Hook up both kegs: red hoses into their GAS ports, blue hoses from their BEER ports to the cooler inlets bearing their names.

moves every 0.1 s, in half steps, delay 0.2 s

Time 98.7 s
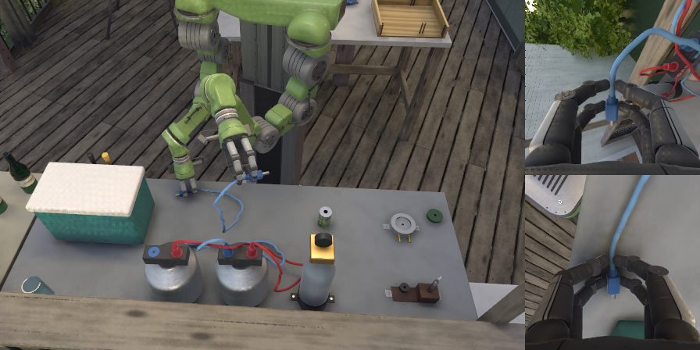C551 R427805476506598481530481407003t518490643i518508643m482516645r482486644e444758561 L484694402527537411481593532004t518509644i518489644m482485645r482515645e496737483

L386556494476522562500
L391560494479522565500
L392562491483520567500
L396562486486516568500
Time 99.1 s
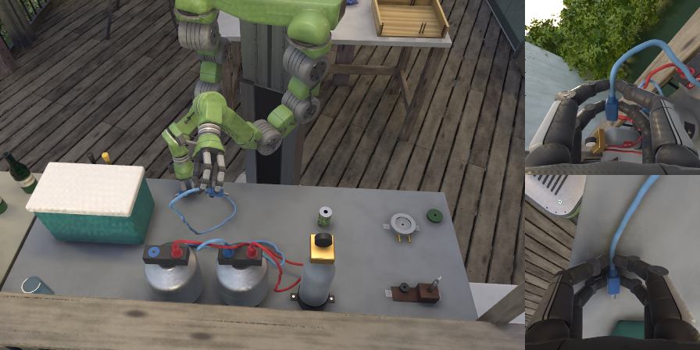C551 R427805476506598481530481407003t518490643i518508643m482516645r482486644e444758561 L459705401499524403446581521004t518509644i518489644m482485645r482515645e499748490

L400566480490514568500
L406566475496514570500
L415566463499514568500
L427564455501512563500
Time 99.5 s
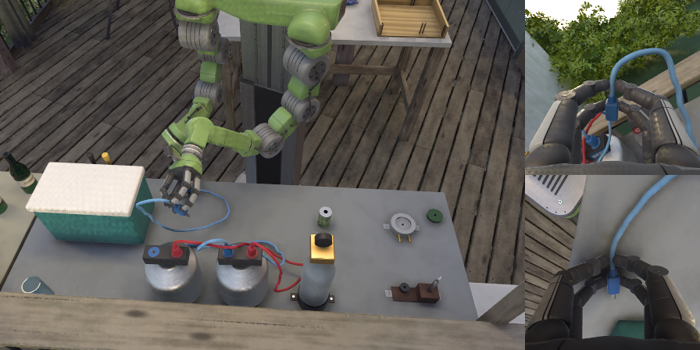C551 R427805476506598481530481407003t518490643i518508643m482516645r482486644e444758561 L437718398480510402415548522004t518509644i518489644m482485645r482515645e501756494

L443556455503508550500
L459544460504506538500
L476530472504504525500
L490516485502504512500
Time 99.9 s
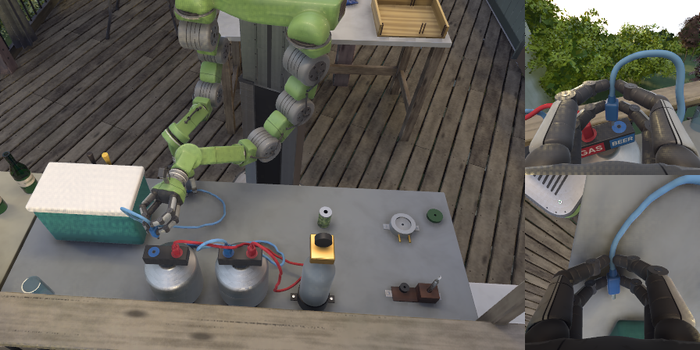C551 R427805476506598481530481407003t518490643i518508643m482516645r482486644e444758561 L422729389472501404405510528004t518509644i518489644m482485645r482515645e498758491

L497504495
hold
L502500499
hold
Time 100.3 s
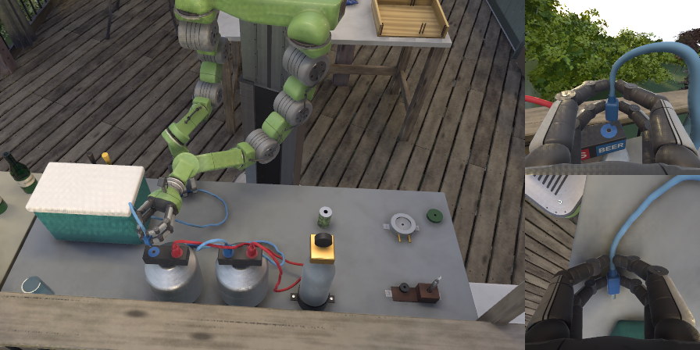C551 R427805476506598481530481407003t518490643i518508643m482516645r482486644e444758561 L419732386470499405405501530004t518509644i518489644m482485645r482515645e497758489

hold
hold
L504498503
L505500502
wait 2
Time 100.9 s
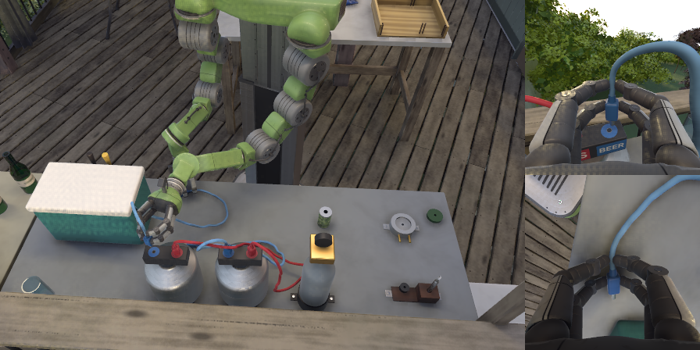C551 R427805476506598481530481407003t518490643i518508643m482516645r482486644e444758561 L420733386470499405405501530004t518509644i518489644m482485645r482515645e497758489

hold
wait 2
L503502501
L504506498
L503508496
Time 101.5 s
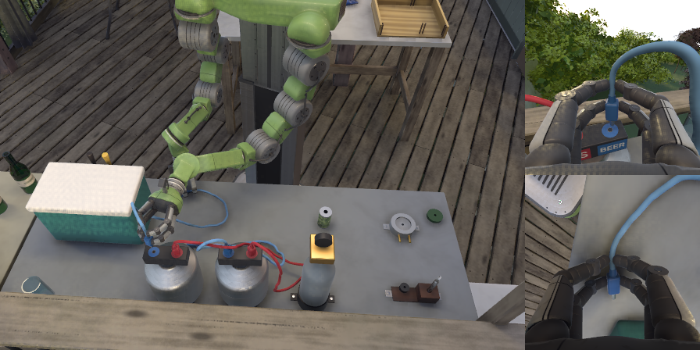C551 R427805476506598481530481407003t518490643i518508643m482516645r482486644e444758561 L420733386470499405405501530004t518509644i518489644m482485645r482515645e497758489

L503508496498500501500
L503508496
L504510498
L502510499
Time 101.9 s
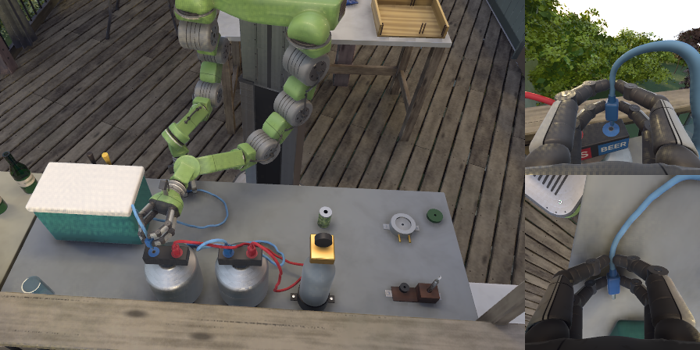C551 R427805476506598481530481407003t518490643i518508643m482516645r482486644e444758561 L420735385470499405405501530004t518509644i518489644m482485645r482515645e498759489

L500510500
L501510502
L501510502
L501510502
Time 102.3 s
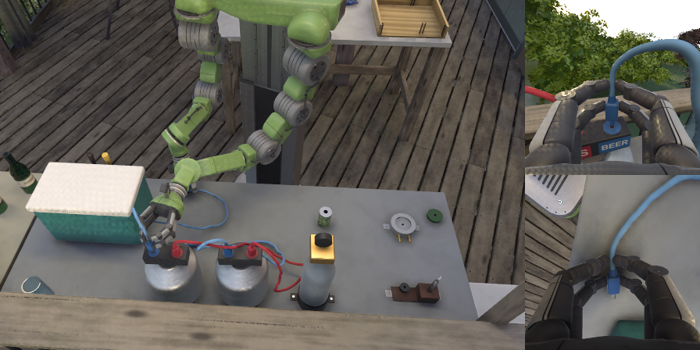C551 R427805476506598481530481407003t518490643i518508643m482516645r482486644e444758561 L420737384470499405405501530004t518509644i518489644m482485645r482515645e498759489

L501508502
L501512502
L501516502
L503518501
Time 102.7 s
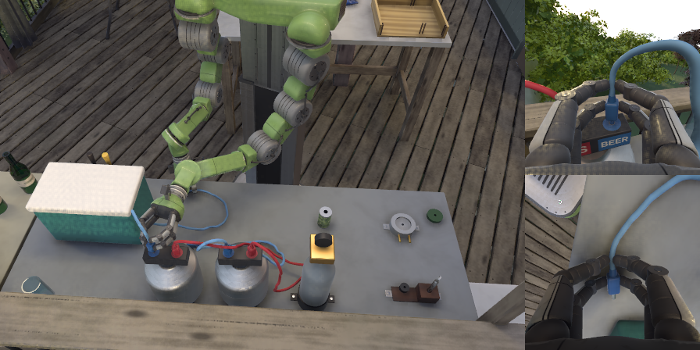C551 R427805476506598481530481407003t518490643i518508643m482516645r482486644e444758561 L420739384470498405405501530004t518509644i518489644m482485645r482514645e498760490

L502522499
L500522500
L501522502
L501526502
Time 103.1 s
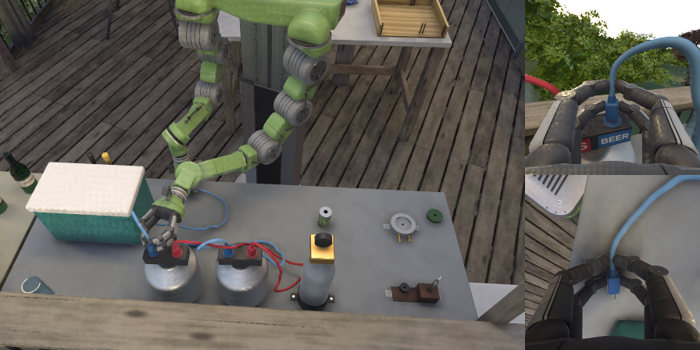C551 R427805476506598481530481407003t518490643i518508643m482516645r482486644e444758561 L421741384470498405405501530004t518509644i518489644m482485645r482514645e499760490

L500530500502500499500
L500534500
L502538499
L502542499
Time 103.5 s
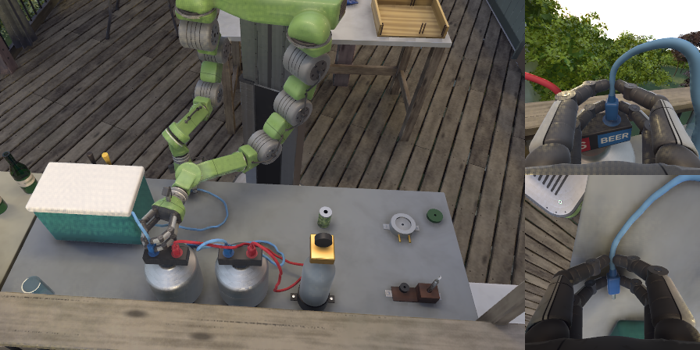C551 R427805477506598481530480407003t518490643i518508643m482516645r482486644e444758561 L421741385470496405405501530004t518509644i518489644m482485645r482514645e499760490

L500546500
L499550498
L501554497
L502552499
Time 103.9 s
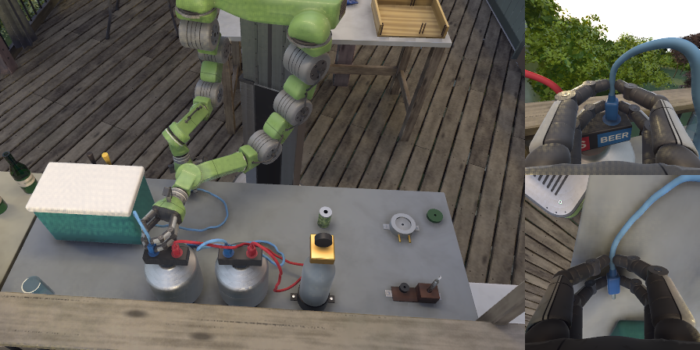C551 R427805477506598481530480407003t518490643i518508643m482516645r482486644e444758561 L421742385470495405405500530004t518509644i518489644m482485645r482514645e499761490

L503556501
L503560501
L503566501
L499504494500500500500
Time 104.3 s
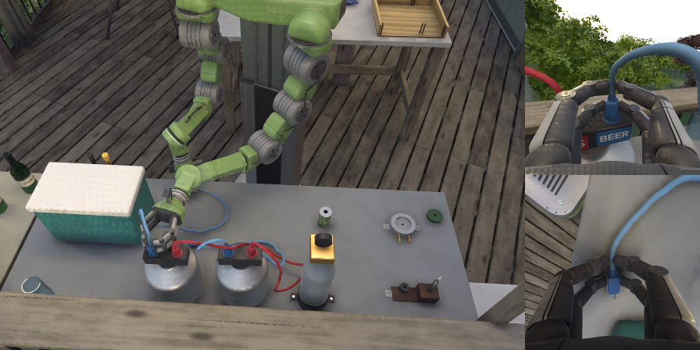C551 R427805477506598481530480407003t518490643i518508643m482516645r482486644e444758561 L420743384470494405405500530004t518509644i518489644m482485645r482514645e499761490

L499504494502500499500
hold
hold
hold
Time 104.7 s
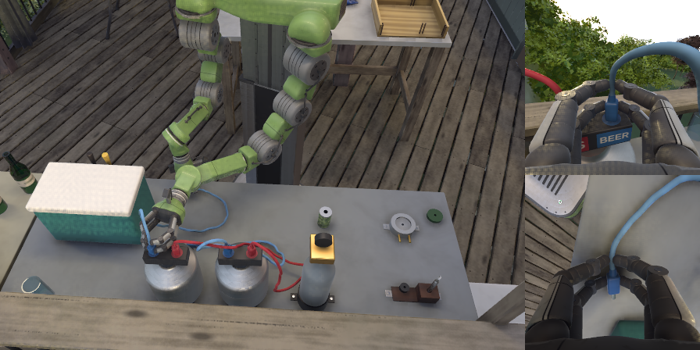C551 R427805477506598481530480407003t518490643i518508643m482516645r482486644e444758561 L420742384470494405405500530004t518509644i518489644m482485645r482514645e499761490

hold
R500502500 L499500498
L499494498
L499492498
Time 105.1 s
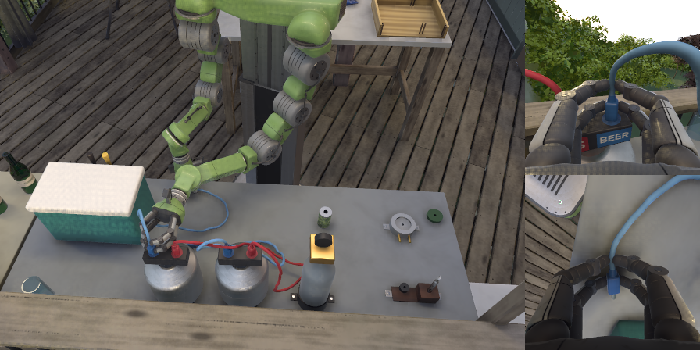C551 R427805477506598481530480407003t518490643i518508643m482516645r482486644e444758561 L420742384470494405405500530004t518509644i518489644m482485645r482514645e499761490

hold
hold
hold
L501498502500500500500
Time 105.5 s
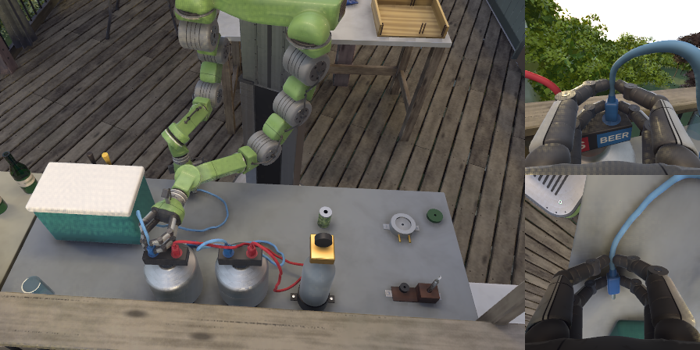C551 R427805476506598481530481407003t518490643i518508643m482516645r482486644e444758561 L420742384470495405405501530004t518509644i518489644m482485645r482514645e499761490

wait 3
Lt500476486i500535478m500540475r500461475
Lt500488493i500521489m500526487r500475487
Lt500505500i500500499m500504498r500497498
Lt500513502i500488502m500493501r500508501
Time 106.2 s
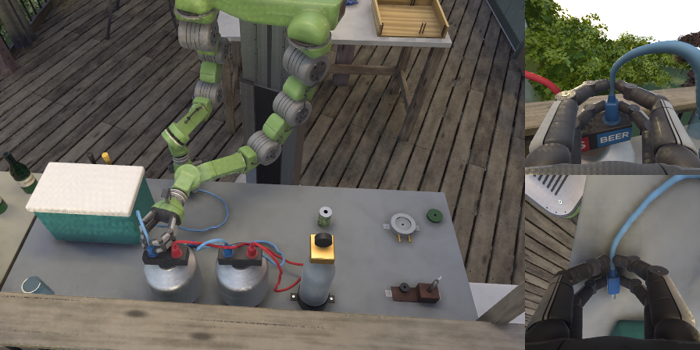C551 R427805476506598481530481407003t518490643i518508643m482516645r482486644e444758561 L420742384470496405405501530004t518509644i518489644m482485645r482514645e499760490

Lt500514503i500486503m500492501r500510501
Lt500512502i500487503m500492501r500510501
Lt500504501i500495502m500495501r500505501
Li500499500m500499500r500501500
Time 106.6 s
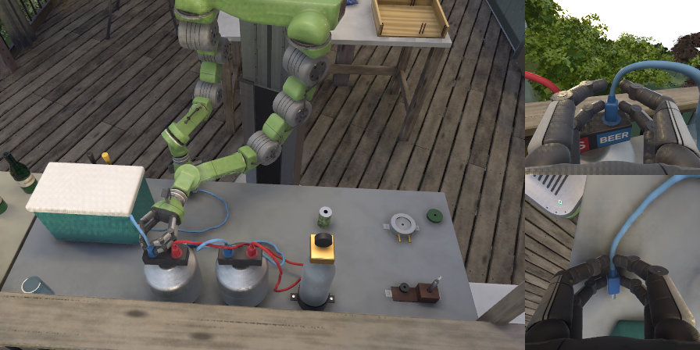C551 R427805476506598481530481407003t518490643i518508643m482516645r482486644e444758561 L420742384470495405405501530022t518520646i518482645m482480646r482519646e499760490

R501500502 L504498503t500498500r500499500
R499496503500498500500 L505494506498500501500m500501500
R494488505502494504500 L507490517r500499500
R483472511505484506500 L512484536500502500500
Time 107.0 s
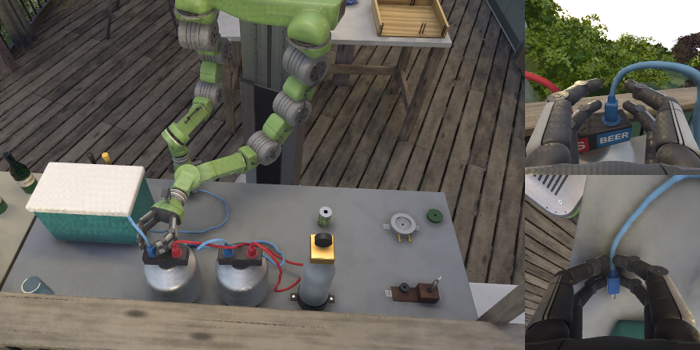C551 R427805476506598481530481407003t518490643i518508643m482516645r482486644e444758561 L420742384470495405405501530031t518524647i518477647m482476646r482524646e499761490

R474460516507470510500i500467478 L519478558503504496500
R464454521510456515500r500540475 L522470581509510491500
R454454524515446519500 L516462595512514485500
R442456523518438522500 L502460603518520477500
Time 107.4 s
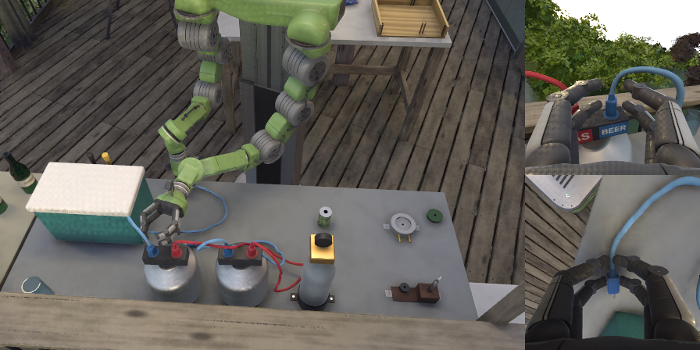C551 R423800478504599485542485411002t518489643i518508643m482515645r482486644e444756559 L422739391468496405405501532030t518523647i518477646m482477647r482523646e502763494

R433462523519434524500 L481466602524526472500
R423466522519434524500e489488479 L454474594526532468500e495488507
R415470519519434524500t500524486 L431482585530536466500
R407474512516438523500e485496476 L412488573533538465500e462474488
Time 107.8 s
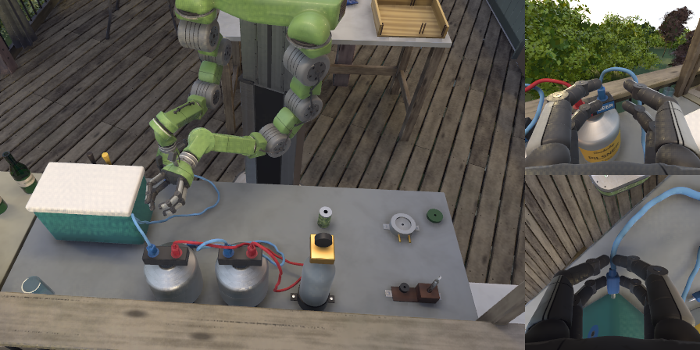C551 R411791484493600496578503437002t518489643i518508643m482515645r482486645e442754554 L422732412456514411411510545030t518523647i518477646m482477647r482523646e507762501

R410480504516444521500 L402494562535540464500
R425488494512454519500 L393502553537542463500
R444494488509468513500 L392510545538544465500
R469496487505482509500 L395524536537546467500
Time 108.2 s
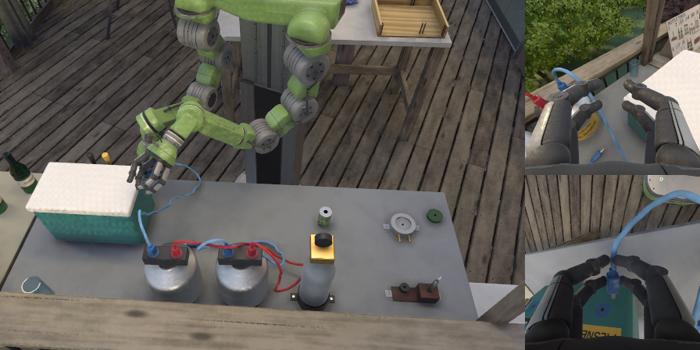C551 R391786486478597501595522479002t519489643i518508643m482515645r482486645e438753549 L404731428442544432431517570030t518523647i518477646m482477647r482523646e494752497

R486498491502492504500 L405534529534546471500
L419546522531542477500
L438550514525534483500
R505498502499500503500 L460550510517524489500
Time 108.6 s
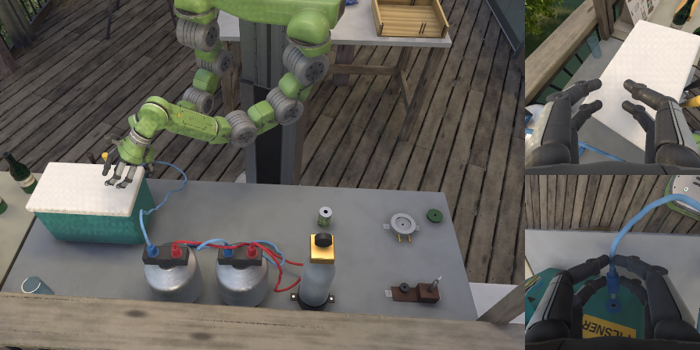C551 R382785484472596502596528496002t519489643i518508643m482515645r482486645e435755545 L381737437440572466461510592030t518523647i518477646m482477647r482523646e477734488

L479542504511514494500
L492534502
L500522500
L503526501
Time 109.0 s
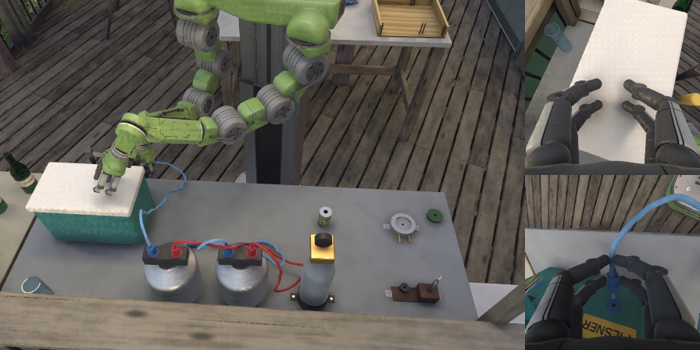C551 R382785484471596501596529496002t519490643i518508643m482515645r482486645e436755545 L371748440443581488479500598030t518523647i518477646m482477647r482523646e470725483

L503530501
L502532499r500501501
L502532499503500496500
hold
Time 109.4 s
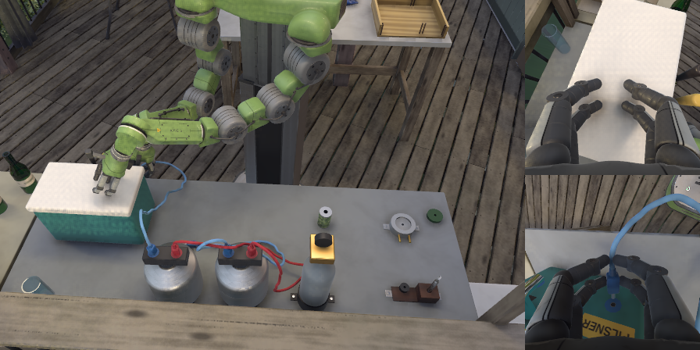C551 R383785484471596501596529496002t519490643i518508643m482515645r482486645e436755545 L371748440442580488480500598030t518523647i518477646m482477646r482522646e470725482

Lm500501502r500501502
hold
Lr500501502
R499500498
R500500496
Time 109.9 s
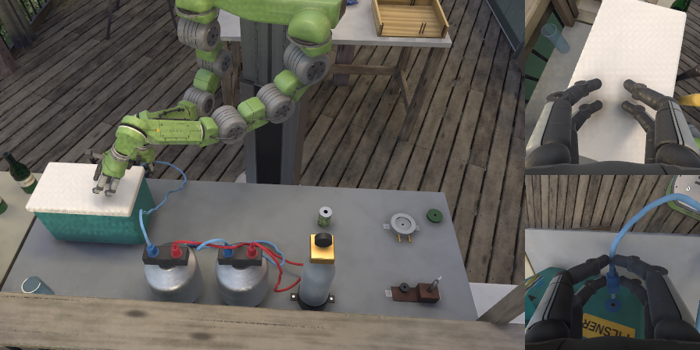C551 R383785484471596501596529496002t519490643i518508643m482515645r482486645e436755545 L371748440442581488480500598030t518523647i518477646m482477646r482523646e470725482

R500500491500502500500
R501500488500504500500 Lm500500502
R501500488499504498500
R501502488
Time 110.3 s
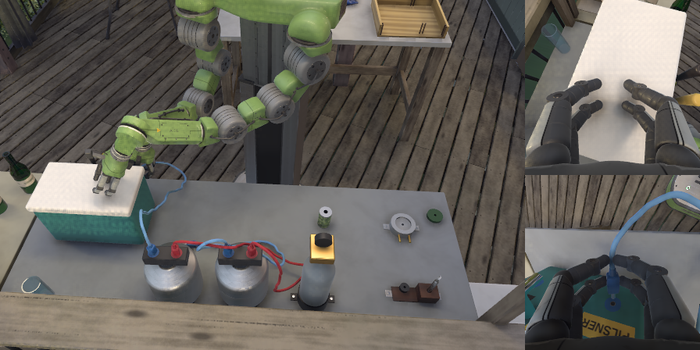C551 R383785483471596502595529495002t519490643i518508643m482515645r482486645e435755544 L371748440442581488480500598030t518523647i518477646m482477646r482523646e470725482

R499500489500502500500 Lr500501502
R498500488 Lm500499501
R498500488
R498500488i500467477 Lm500499501
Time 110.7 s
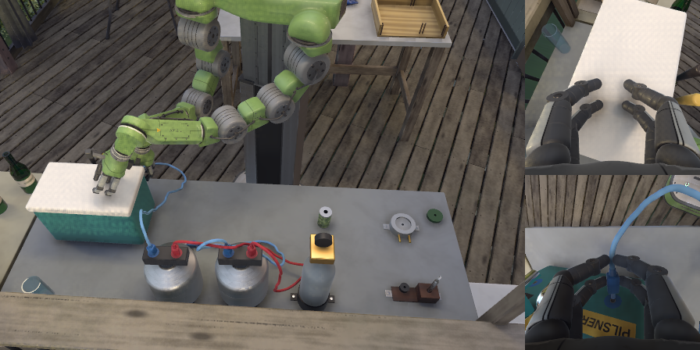C551 R383785481471596502595529493002t519490643i518508643m482515645r482486645e435754542 L371748440442581488480500598030t518523647i518477646m482478647r482523647e470725482

R499500489 Lm500499501r500502501
R499500489
R500500487
R499500485 Lr500503501
